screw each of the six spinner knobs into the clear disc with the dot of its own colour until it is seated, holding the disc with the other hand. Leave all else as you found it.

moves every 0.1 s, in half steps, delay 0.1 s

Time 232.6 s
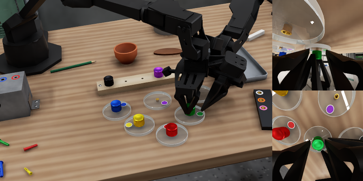C535 R520631412500600502516498599031 L527632413446557439578508438036

hold
hold
R509468492495546494468
R509470492496596495500
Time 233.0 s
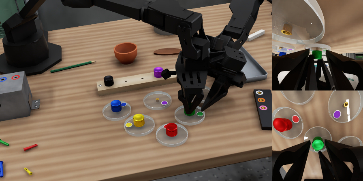C535 R520631412499600502501498600031 L527632413446557439578508438036

R509472492496636495500
R509472492496650495500
R508472491496652495500
R508472491496652495500
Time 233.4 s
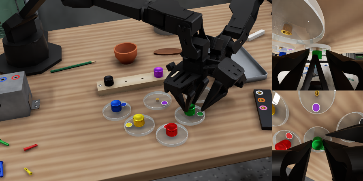C535 R520631412499600502576499565023 L527632413446557439578508438036

R508472491496652495500
R506472492496654495500
R506472492496654495500
R506472492497652497500
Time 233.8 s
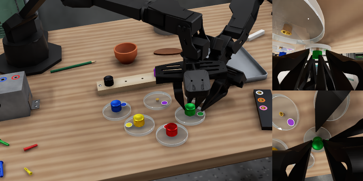C535 R520631412500600502600501494023 L527632413446557439578508438036

R505472493497652497500
R505472493497652497500
R505472493497654497500
R505472493497652497500
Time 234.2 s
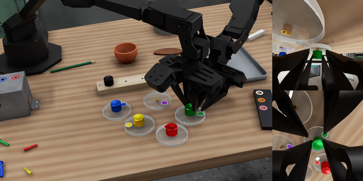C535 R520631412500600502559502420023 L527632413446557439578508438036

R505472493497652497500
R505472493497644497500
R505472493496606495500
hold
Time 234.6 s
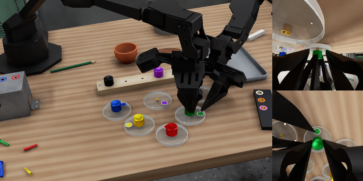C535 R520631412500600502479502402023 L527632413446557439578508438036

hold
R505472493
R505472493496494495510
R505472493495454494508
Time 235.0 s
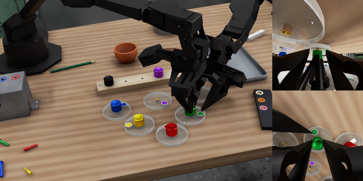C535 R520631412500600502464502407023 L527632413446557439578508438036

R505470493495406494500
R505470493495368494500
R505470493495352494500
R505470493495348494500
